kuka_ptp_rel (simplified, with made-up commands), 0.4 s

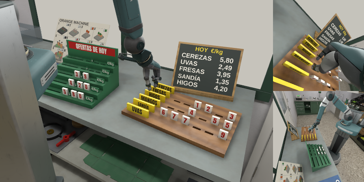R joints 53 49 116 -21 -13, 378 -406 128, -11 -8 -99, 74 -68 -3, 11, tips 15 28 125, 15 65 125, 7 43 74. Torso joints 844. Base. Camera -441 -326 567, 87 -1 -49, 0 -100 2

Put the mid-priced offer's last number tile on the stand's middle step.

PTP_REL {A1 9.17, A2 5.66, A3 -15.57, A4 13.05, A5 -9.92}
GRIP(10.9)
